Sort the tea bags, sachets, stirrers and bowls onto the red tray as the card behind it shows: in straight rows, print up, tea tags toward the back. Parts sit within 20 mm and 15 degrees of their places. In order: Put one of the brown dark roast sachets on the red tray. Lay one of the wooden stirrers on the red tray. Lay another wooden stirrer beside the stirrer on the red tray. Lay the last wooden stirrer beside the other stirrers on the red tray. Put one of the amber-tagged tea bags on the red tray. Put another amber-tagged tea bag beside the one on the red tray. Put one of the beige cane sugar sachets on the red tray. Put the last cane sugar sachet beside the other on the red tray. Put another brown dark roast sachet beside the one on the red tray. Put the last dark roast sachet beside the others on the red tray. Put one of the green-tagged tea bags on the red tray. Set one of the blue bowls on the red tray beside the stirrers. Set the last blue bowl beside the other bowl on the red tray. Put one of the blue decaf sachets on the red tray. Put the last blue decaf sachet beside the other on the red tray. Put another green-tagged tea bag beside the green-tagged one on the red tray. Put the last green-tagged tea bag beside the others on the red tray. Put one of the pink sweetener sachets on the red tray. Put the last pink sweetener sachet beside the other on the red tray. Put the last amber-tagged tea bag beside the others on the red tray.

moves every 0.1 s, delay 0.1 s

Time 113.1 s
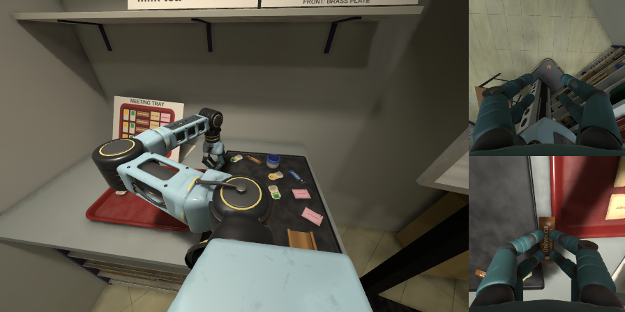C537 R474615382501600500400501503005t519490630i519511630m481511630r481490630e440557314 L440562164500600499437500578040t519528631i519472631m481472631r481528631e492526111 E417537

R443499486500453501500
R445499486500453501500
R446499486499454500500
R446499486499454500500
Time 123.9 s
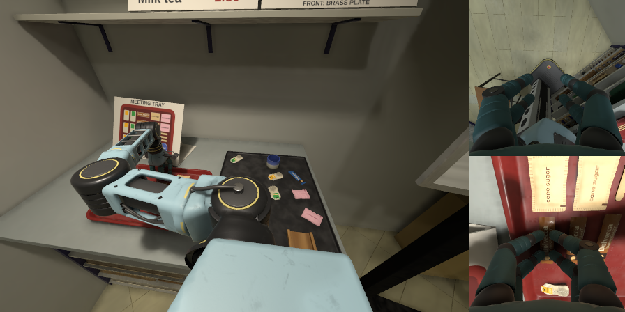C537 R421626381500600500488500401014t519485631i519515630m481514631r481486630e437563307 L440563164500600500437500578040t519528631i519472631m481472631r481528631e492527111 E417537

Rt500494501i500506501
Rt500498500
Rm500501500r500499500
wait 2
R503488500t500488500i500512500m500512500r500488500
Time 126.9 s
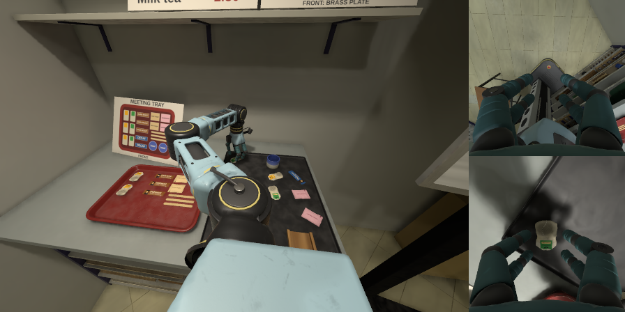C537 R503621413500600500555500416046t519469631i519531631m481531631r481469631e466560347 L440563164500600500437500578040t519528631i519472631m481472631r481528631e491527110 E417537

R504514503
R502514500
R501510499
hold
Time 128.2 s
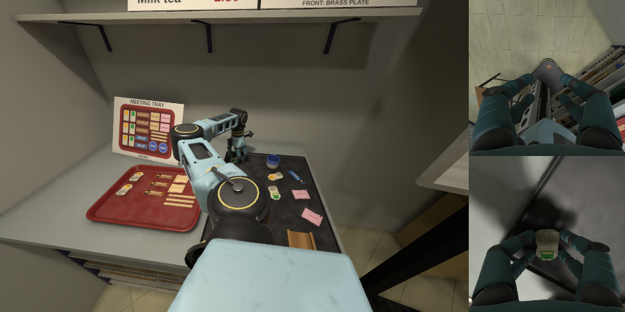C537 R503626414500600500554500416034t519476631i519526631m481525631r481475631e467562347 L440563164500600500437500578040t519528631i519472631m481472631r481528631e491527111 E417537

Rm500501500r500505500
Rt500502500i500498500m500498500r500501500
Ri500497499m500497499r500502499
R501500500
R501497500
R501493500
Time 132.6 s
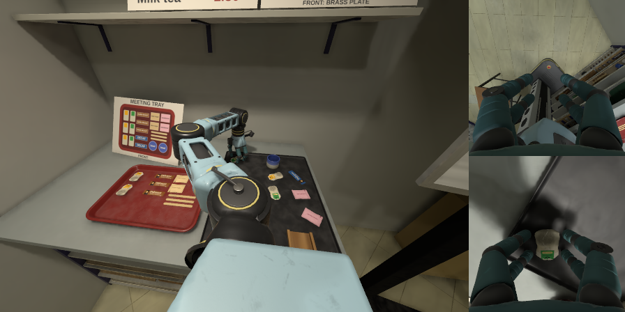C537 R504626414500600500550500414046t519469631i519531631m481531631r481469631e468562348 L440563164500600500437500578040t519528631i519472631m481472631r481528631e491527110 E417537

hold
Rt500505500i500495500m500495500r500505500
hold
Rt500505500i500495500r500505500
Rt500505500i500494500m500494500r500505500
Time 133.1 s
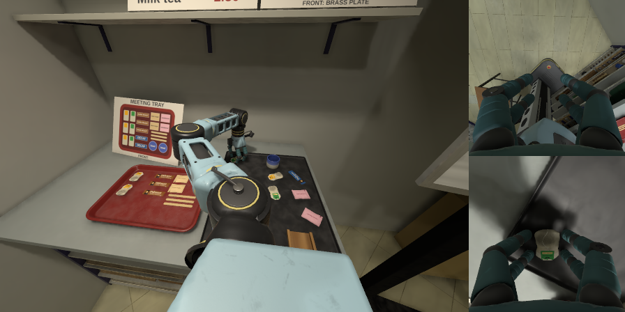C537 R504626414500600500550500414038t519472631i519527631m481528631r481473631e468562348 L440563164500600500437500578040t519528631i519472631m481472631r481528631e491527111 E417537

Rt500506500i500495500m500494500r500505500
Ri500494500r500505500
Rt500501500i500500499m500494500r500505500
Rt500503499i500497499m500497499r500502499
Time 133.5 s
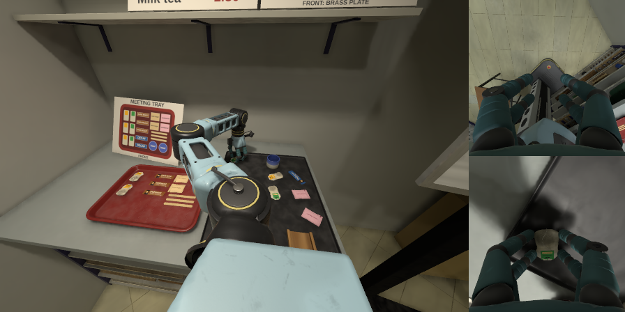C537 R504626414500600500550500414034t519475632i519525632m481525632r481476631e468562348 L440563164500600500437500578040t519528631i519472631m481472631r481528631e491527111 E417537

R501500499
R501497500i500496499
R501493500
R501487499
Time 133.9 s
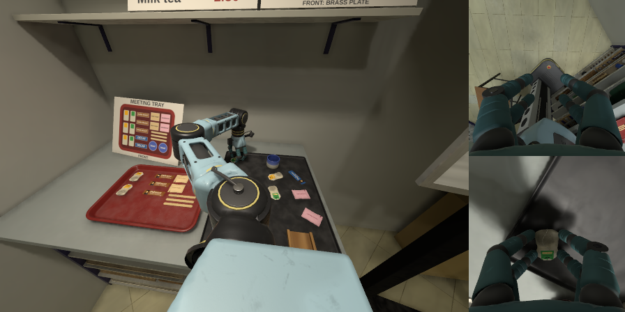C537 R504625414500600500550500414032t519476631i519524631m481523631r481477631e468561347 L440563164500600499437500578040t519528631i519472631m481472631r481528631e491527110 E417537

R501481499t500501500
R501476499
R501475499
R501481499
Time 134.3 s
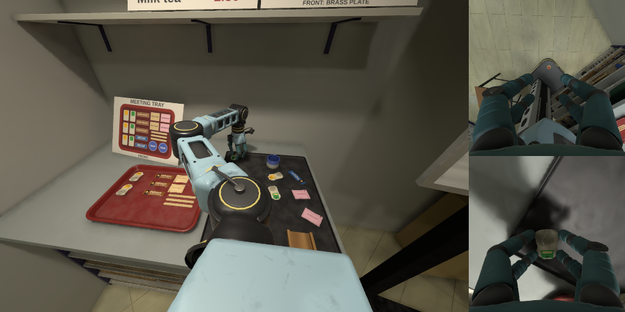C537 R504619414500600500550500414032t519475631i519524631m481522631r481478630e467559347 L440563164500600499437500578040t519528631i519472631m481472631r481528631e491527110 E417537

hold
hold
hold
hold
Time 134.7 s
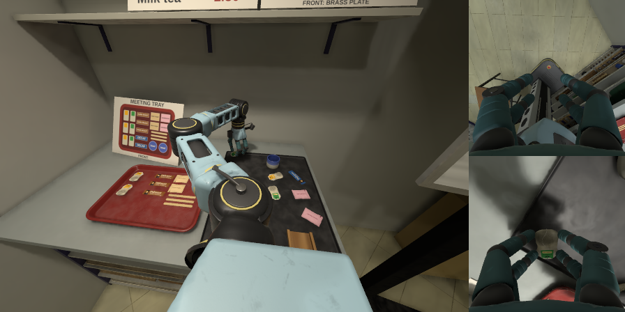C537 R504615414500600500550500414032t519475631i519524631m481522631r481478630e467558347 L440563164500600499437500578040t519528631i519472631m481472631r481528631e491527110 E417537

R490499495
R477499491500502500500
R460499485500511500500
R446499480500522500500
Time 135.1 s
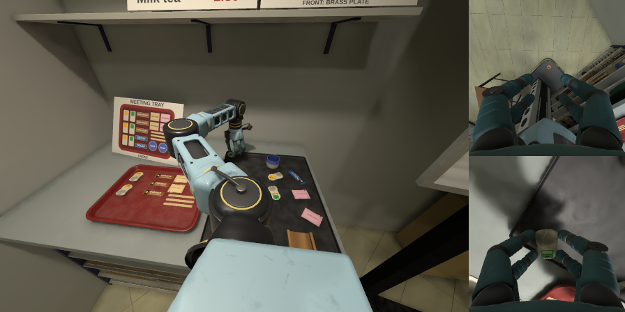C537 R497616412500600500547500412032t519475631i519524631m481522631r481478630e462558344 L440563164500600499437500578040t519528631i519472631m481472631r481528631e491527110 E417537

R437499477500532500500
R433498475500539500500
R433498475500543500500
R435499476499545501500
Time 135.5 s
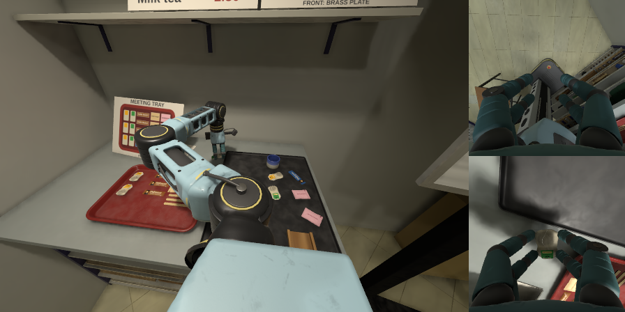C537 R475615404501600501506501400032t519475631i519524631m481522631r481478630e450557332 L440563164500600499437500578040t519528631i519472631m481472631r481528631e492527111 E417537

R436499477499545501500
R438500477499545501500
R439499477500545500500
R439499477500545500500
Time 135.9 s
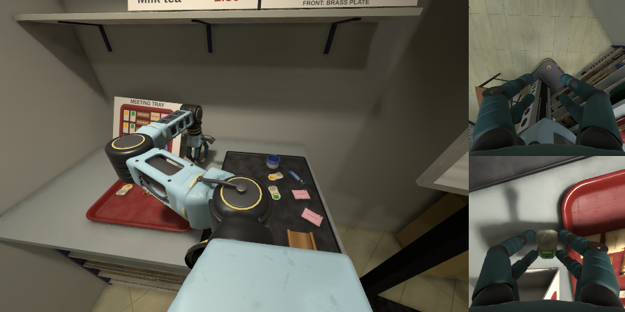C537 R451615395501600500448501414032t519475631i519524631m481522631r481478630e442557320 L440563164500600499437500578040t519528631i519472631m481472631r481528631e492527111 E417537

R439499478500546501500
R439499478500546501500
R438500477500546501500
R437500477500545501500
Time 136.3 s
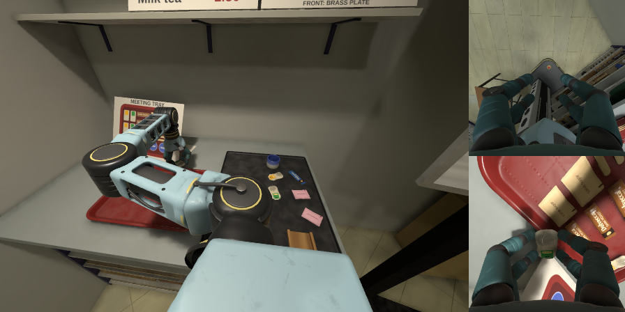C537 R432615388501600500415501448032t519475631i519524631m481522631r481478630e439558312 L440563164500600500437500578040t519528631i519472631m481472631r481528631e492527111 E417537

R437501477500542501500
R440503478500538501500
R447507481500533502500
R456512484500527502500
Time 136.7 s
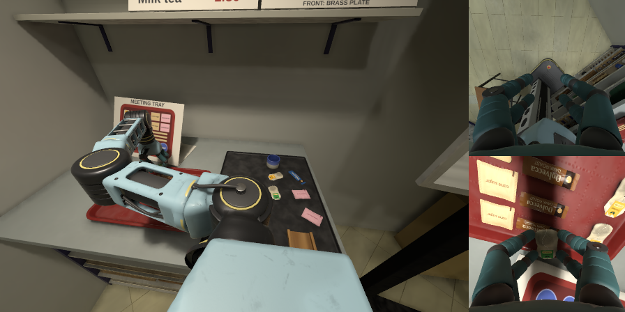C537 R411616380501600500400501492032t519475631i519524631m481522631r481478630e438559309 L440563164500600500437500578040t519528631i519472631m481472631r481528631e492527111 E417537

R469517489500519502500
R481521493500512501500
R491519497
R497516499
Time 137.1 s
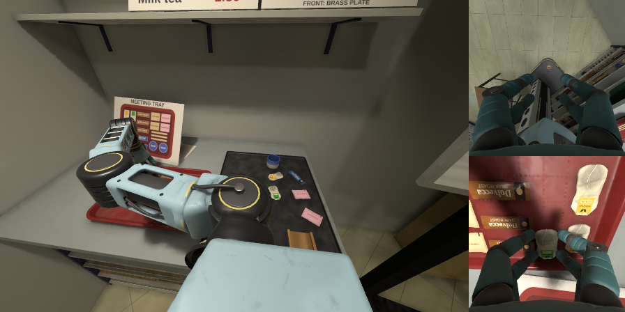C537 R402623377501600500401501510032t519475631i519524631m481522631r481478630e438562310 L440563164500600500437500578040t519528631i519472631m481472631r481528631e492527111 E417537

R500509500
R501505500i500499500
R501502500t500501500
Rt500499500i500501500m500501500r500499500
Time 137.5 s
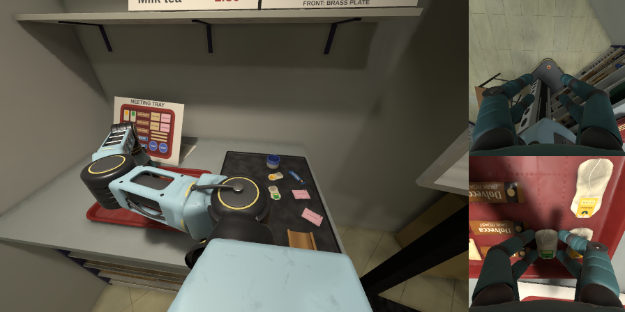C537 R402625377500600500401500511032t519475631i519524631m481522631r481478630e438563310 L440563164500600500437500578040t519528631i519472631m481472631r481528631e492527111 E417537

Rt500496500i500503500m500504500r500496500
Ri500504500
Ri500503500
Rm500503500r500498500
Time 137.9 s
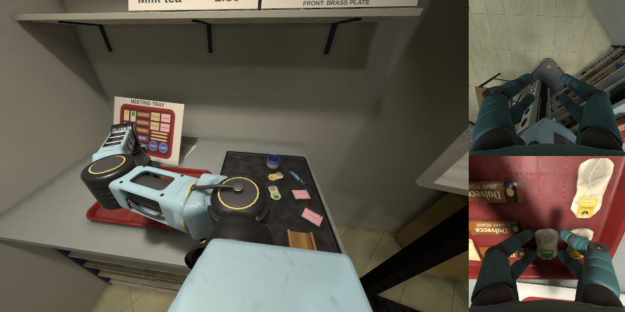C537 R402626377500600500401500510039t519472631i519527631m481526631r481474630e438563310 L440563164500600500437500578040t519528631i519472631m481472631r481528631e492527111 E417537

Rr500498500
hold
Rt500501500
Rr500499501
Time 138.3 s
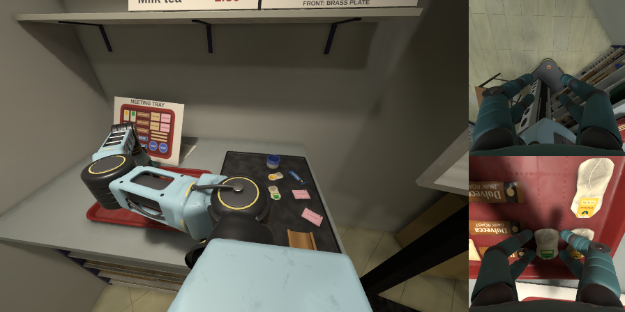C537 R402625377500600500401500510040t519471631i519528631m481528631r481473630e438563310 L440563164500600500437500578040t519528631i519472631m481472631r481528631e492527111 E417537

hold
hold
R504487500t500489500i500511500m500511500r500489500
R510476501
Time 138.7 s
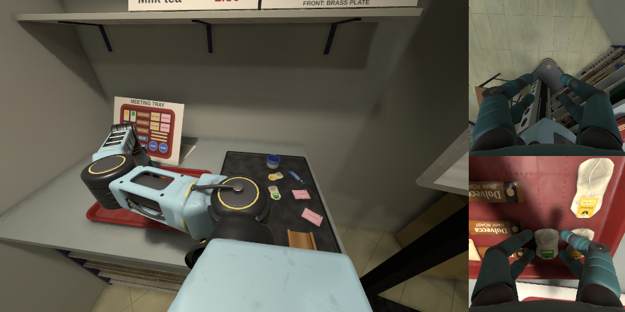C537 R402625377500600500401500510042t519470632i519529631m481529631r481471631e438563310 L440563164500600500437500578040t519528631i519472631m481472631r481528631e492527110 E417537

R529470504500499500500i500510500m500510500
R550472507500498500500
R567480509500497500500
R575488510499497500500
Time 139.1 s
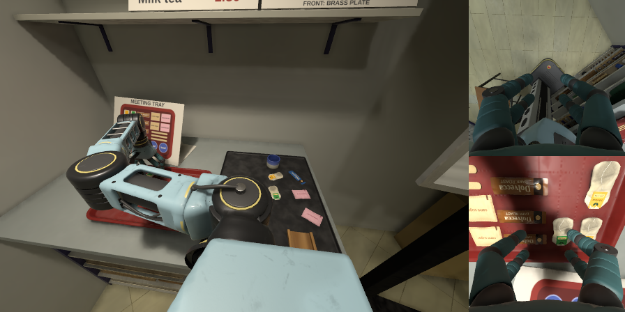C537 R419615380499600501400499508061t519461631i519538631m481538631r481462631e437558306 L440563164500600500437500578040t519528631i519472631m481472631r481528631e492527111 E417537

R579493511499497499500
R580496511499497498500
R580497511500496498500
R580497511500496499500e506504520
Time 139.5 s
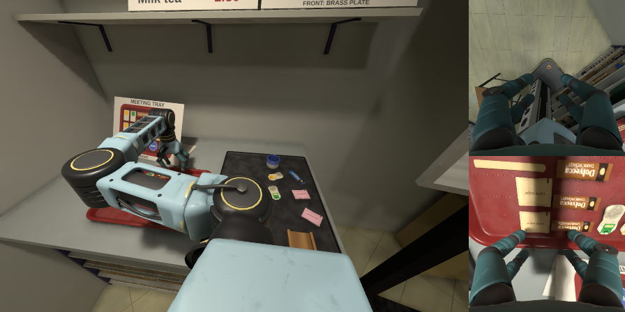C537 R442614384499600500400499504061t519461631i519539631m481539631r481461631e437556308 L440563164500600500437500578040t519528631i519472631m481472631r481528631e492527111 E417537

R580497511500496499500e509502526
R581497511500496499500e512501531
R580497511500496499500
R580497511500496499500
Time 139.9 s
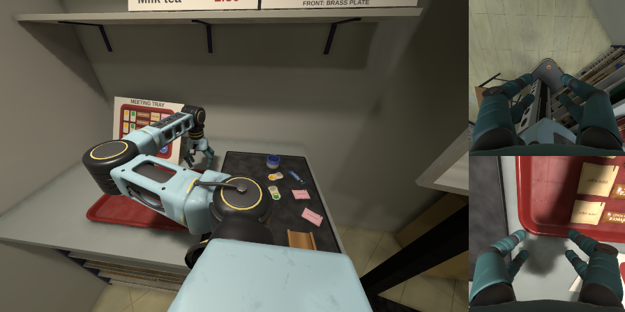C537 R472612388499600500400499499061t519461631i519539631m481539631r481461631e441556317 L440563164500600500437500578040t519528631i519472631m481472631r481528631e492527110 E417537

R580497511500496498500
R580497511500496498500
R580497511500497499500
R580497511500497499500
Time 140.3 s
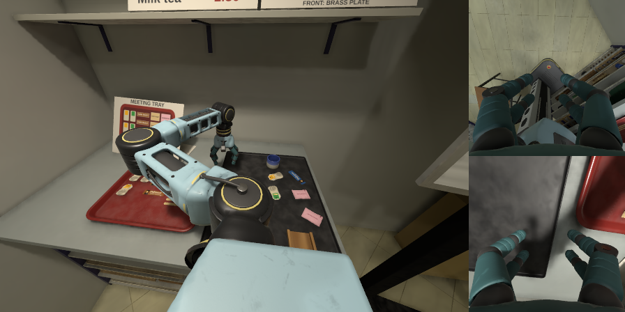C537 R499612393499600500400499494061t519461631i519539631m481539631r481461631e450556332 L440563164500600500437500578040t519528631i519472631m481472631r481528631e492527110 E417537

R580497511500497499500
R580497511500496499500
R578497510e552503537
R575497510501497499500e553505532
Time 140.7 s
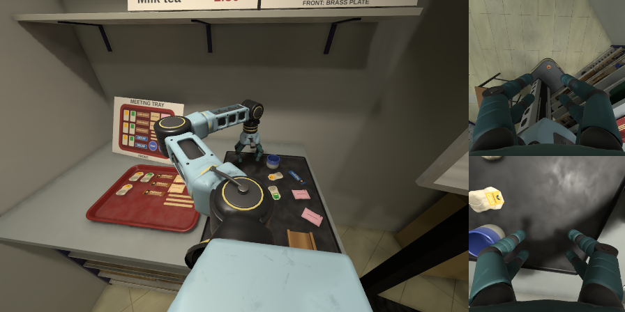C537 R526611397499600499400499490061t519461631i519539631m481539631r481461631e466555346 L440563164500600500437500577040t519528631i519472631m481472631r481528631e491527110 E417537

R567497508
R557497507501498499500
R542498505
R529498503
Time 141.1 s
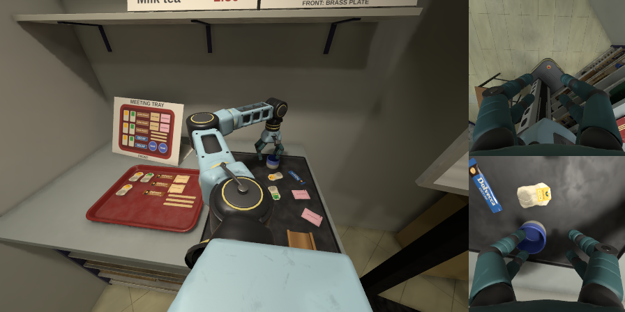C537 R542610399500600499401500488061t519461631i519539631m481539631r481461631e481556354 L440563164500600500437500578040t519528631i519472631m481472631r481528631e491527110 E417537

R516499502
hold
R502499500501500500500
hold
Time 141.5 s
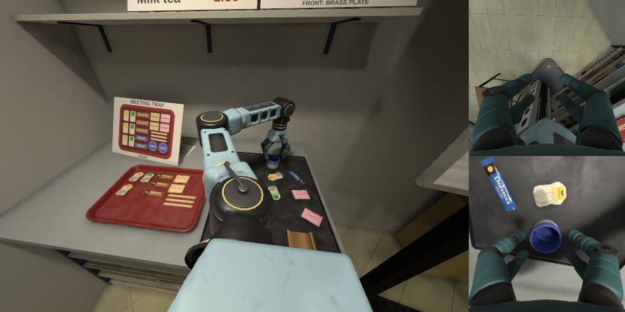C537 R546610400500600499401500488061t519461631i519539631m481539631r481461631e485556355 L440563164500600500437500578040t519528631i519472631m481472631r481528631e491527110 E417537

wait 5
R500500499
hold
hold
hold
R502508499
R503517500
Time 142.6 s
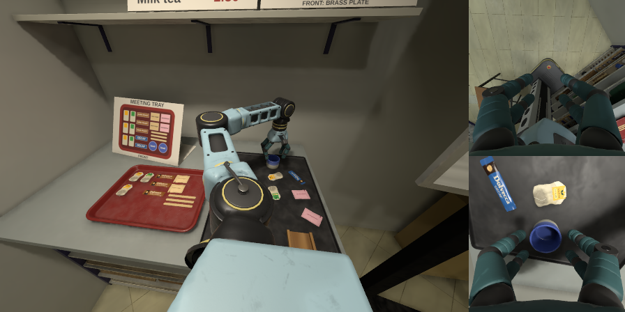C537 R546612400500600500401500488061t519461631i519539631m481539631r481461631e485556355 L440563164500600500437500578040t519528631i519472631m481472631r481528631e491527110 E417537

R503522500
R502521500
R501516499
R500510499
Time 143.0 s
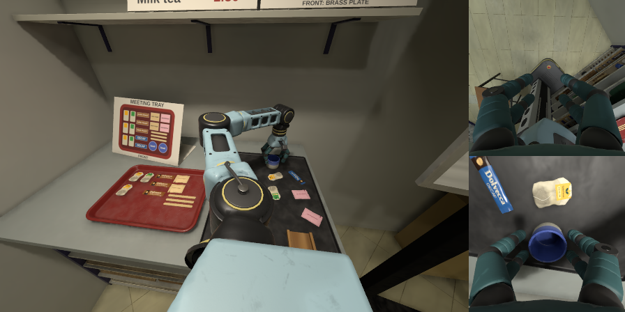C537 R547619400500600500401500488061t519461631i519539631m481539631r481461631e486557355 L440563164500600500437500578040t519528631i519472631m481472631r481528631e491527110 E417537

hold
hold
R500500499
Rt500505500i500495500m500495500r500505500
hold
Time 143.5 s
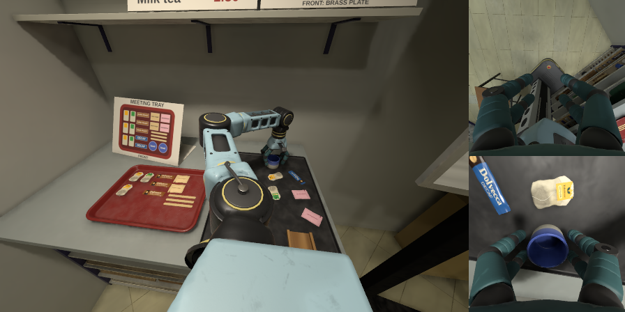C537 R547620400500600500401500488057t519463631i519537631m481537631r481463631e486557355 L440563164500600500437500578040t519528631i519472631m481472631r481528631e491527110 E417537

Ri500495500m500495500r500505500
Rt500505500i500495500m500495500r500505500
Rt500505500i500495500m500495500r500505500
Rt500505500i500495500m500495500r500505500
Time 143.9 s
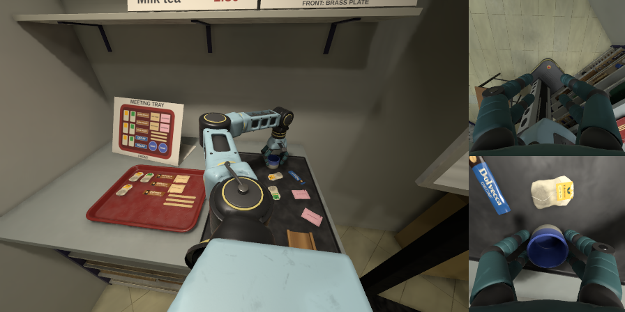C537 R547620400500600500401500488046t519469631i519532631m481532631r481468631e486557355 L440563164500600500437500578040t519528631i519472631m481472631r481528631e491527110 E417537

Rt500506500i500495500m500501500r500505500
Rt500506500i500495500m500501500r500500499
Rt500501500i500499500m500499500r500501500
Rt500503499i500494499m500491499r500506499
Rt500506498i500489497m500486498r500512498
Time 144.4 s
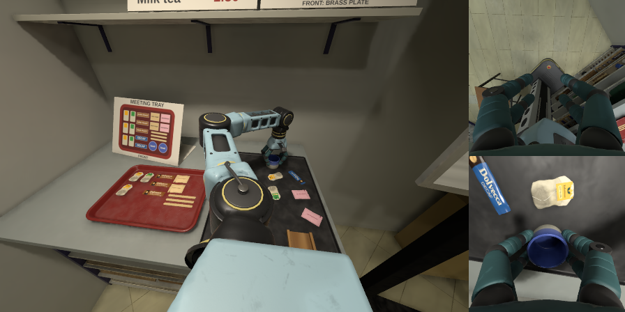C537 R547620400500600500401500488040t519472632i519529631m481533631r481469631e486557355 L440563164500600500437500578040t519528631i519472631m481472631r481528631e491527110 E417537

Rt500509497i500485496m500484497r500515497
Ri500487497r500515497
R501496499t500507498
R501492499r500515497
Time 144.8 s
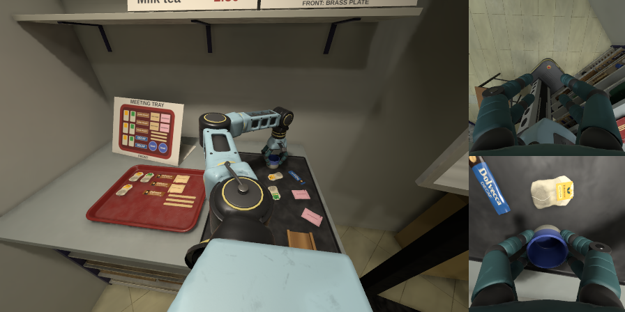C537 R547620400500600500401500488036t519475630i519527631m481531631r481470631e486557355 L440563164500600500437500578040t519528631i519472631m481472631r481528631e491527110 E417537

R500486499
R500481499r500514497
R500476499
R500474499
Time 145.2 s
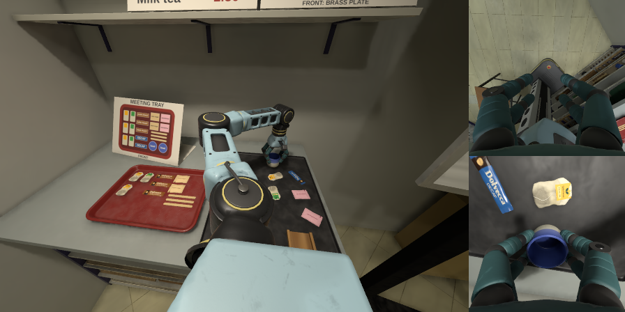C537 R547614400500600500401500488036t519475630i519527631m481531631r481470631e485556355 L440563164500600499437500578040t519528631i519472631m481472631r481528631e491527110 E417537

R500481499
hold
R501496499
hold
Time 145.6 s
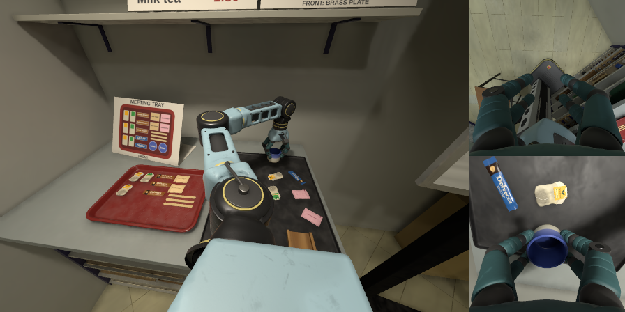C537 R547609400500600500401500488036t519475630i519527631m481531631r481470631e485556355 L440563164500600499437500578040t519528631i519472631m481472631r481528631e491527110 E417537

hold
hold
B502502500
B509507500
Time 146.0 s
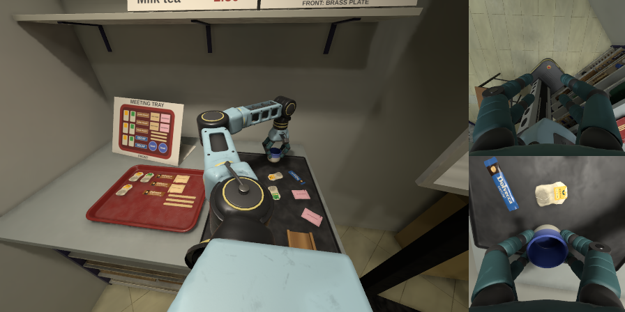C537 R547609400500600500401500488036t519475630i519527631m481531631r481470631e485556355 L440563164499600499437500578040t519528631i519472631m481472631r481528631e491527110 E417537

B518515500
B527522499
B535529499
B541534499
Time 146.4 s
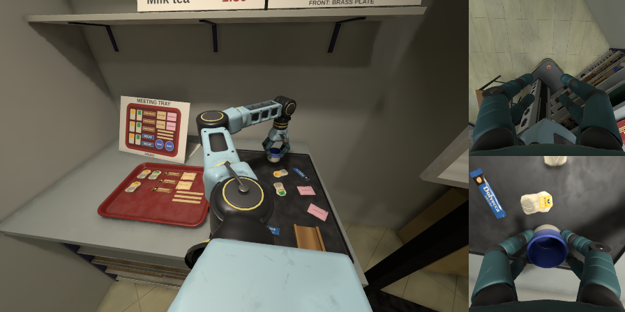C537 R547609399500600500401500488036t519475630i519527631m481531631r481470631e487556356 L440563163499600500437500577040t519528631i519472631m481472631r481528631e493527111 E417537

B545538499
B548540499
B549541499
B548540499
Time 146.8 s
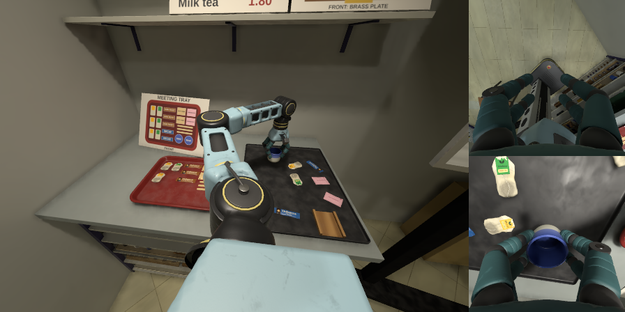C537 R547609400500600500401500488036t519475630i519527631m481531631r481470631e485556355 L440563164500600500437500578040t519528631i519472631m481472631r481528631e491527110 E417537

B545537499
B540533499
B533527500
B525521500
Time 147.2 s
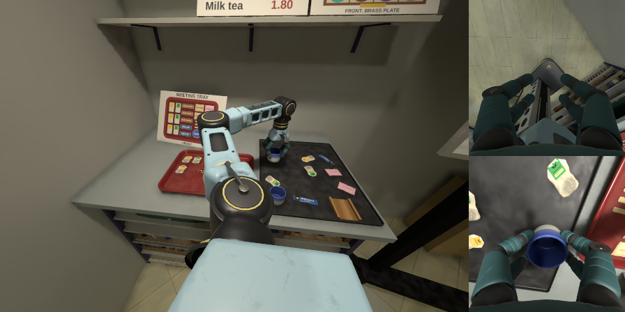C537 R548609400500600500401500488036t519475630i519527631m481531631r481470631e488556357 L440563164500600500437500578040t519528631i519472631m481472631r481528631e494527112 E417537

B516513500
B507506500
hold
Rt499505499m501485496
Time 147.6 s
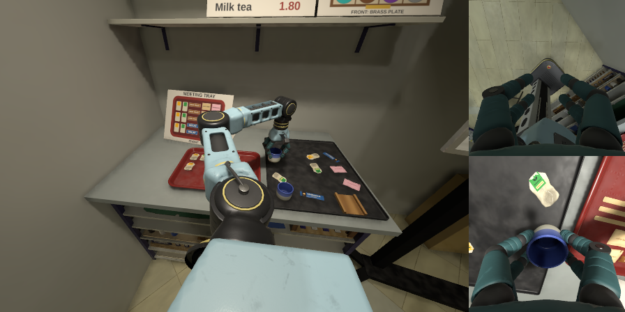C537 R547609400500600500401500488036t519475630i519527631m481531631r481470631e486556355 L440563164500600500437500578040t519528631i519472631m481472631r481528631e492527110 E417537

hold
hold
hold
hold
